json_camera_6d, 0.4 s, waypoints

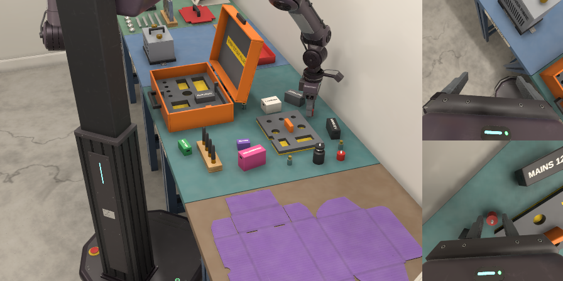R 351 -111 1893, 3 82 57, -31 55 -78, 42. L -448 -390 2090, 17 60 78, 91 21 -36, 110. Base. Camera 1817, -3 -82 -57
{"right": {"position": [0.351, -0.111, 1.893], "rotation": [0.951, 0.154, -0.270, -0.309, 0.545, -0.779], "gripper": 0.042}, "left": {"position": [-0.448, -0.390, 2.090], "rotation": [0.385, -0.772, 0.506, 0.907, 0.215, -0.363], "gripper": 0.110}, "base": [0.000, 0.000, 0.000]}

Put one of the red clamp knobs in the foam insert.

{"right": {"position": [0.352, -0.111, 1.893], "rotation": [0.950, 0.151, -0.272, -0.309, 0.547, -0.778], "gripper": 0.002}, "left": {"position": [-0.448, -0.390, 2.090], "rotation": [0.385, -0.772, 0.505, 0.907, 0.215, -0.363], "gripper": 0.110}, "base": [0.000, 0.000, 0.000]}
